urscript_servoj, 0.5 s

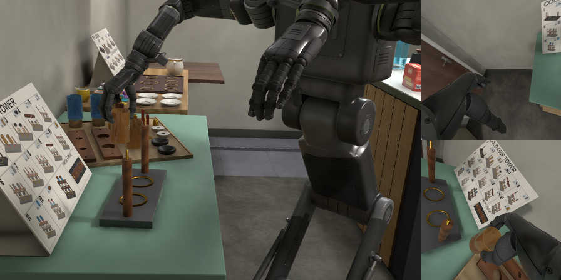R joints 47 91 -71 118 47 -42 55, 383 -426 163, 0 1 -100, 99 -11 0, 49, tips 15 14 124, 24 78 125, 6 78 125, -10 41 57, -22 41 52. L joints 114 49 -110 109 71 -66 66, 511 199 345, 0 0 -100, -100 0 0, 96, tips 15 12 123, 21 -106 124, 4 -106 125, -13 -107 122, -28 -104 102. Torso joints 377. Base. Camera 1140 632 528, -70 -65 -31, -69 72 4
servoj([0.8157, 1.5882, -1.2360, 2.0663, 0.8171, -0.7284, 0.9617]) # right
rq_move(125) # right
set_thumb([0.015, 0.014, 0.124]) # right
set_index([0.024, 0.078, 0.125]) # right
set_middle([0.006, 0.078, 0.125]) # right
set_ring([-0.010, 0.041, 0.057]) # right
set_little([-0.022, 0.041, 0.052]) # right
servoj([1.9925, 0.8480, -1.9116, 1.8984, 1.2380, -1.1470, 1.1503]) # left
rq_move(0) # left
set_thumb([0.015, 0.012, 0.123]) # left
set_index([0.021, -0.106, 0.124]) # left
set_middle([0.004, -0.106, 0.125]) # left
set_ring([-0.013, -0.107, 0.122]) # left
set_little([-0.028, -0.104, 0.102]) # left
set_torso([0.377])
set_base([0.000, 0.000, 0.0000])

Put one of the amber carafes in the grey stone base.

servoj([0.9494, 1.1911, -1.2042, 1.9528, 0.7236, -1.0854, 1.0746]) # right
rq_move(165) # right
set_thumb([0.016, 0.036, 0.121]) # right
set_index([0.023, 0.066, 0.123]) # right
set_middle([0.006, 0.067, 0.122]) # right
set_ring([-0.010, 0.043, 0.056]) # right
set_little([-0.021, 0.042, 0.051]) # right
servoj([1.9928, 0.8487, -1.9113, 1.8985, 1.2390, -1.1468, 1.1495]) # left
set_base([0.000, 0.000, -0.0002])
